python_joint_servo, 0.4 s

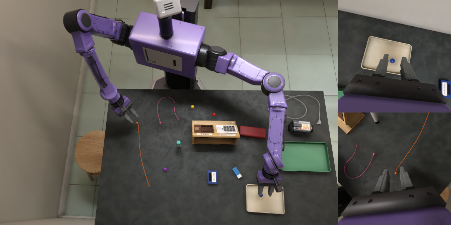R joints 156 17 17 131 37 -17 93, 423 -79 92, 21 52 -83, 93 -38 0, 30. L joints -55 99 -133 74 77 55 -5, 578 645 93, 56 16 -81, 28 -96 0, 35. Torso joints 660. Base. Camera 748 314 1447, -29 -15 -95, -32 95 -6
right.servo_j([2.729, 0.291, 0.303, 2.288, 0.639, -0.290, 1.619])
right.gripper.move(0.030)
left.servo_j([-0.962, 1.734, -2.326, 1.292, 1.347, 0.968, -0.087])
left.gripper.move(0.035)
torso.move(0.660)
base.move(0.000, 0.000, 0.000)

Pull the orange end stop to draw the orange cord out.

right.servo_j([2.940, 0.252, 0.228, 2.311, 0.671, -0.498, 1.754])
left.servo_j([-0.827, 1.663, -2.286, 1.357, 1.211, 1.161, -0.147])
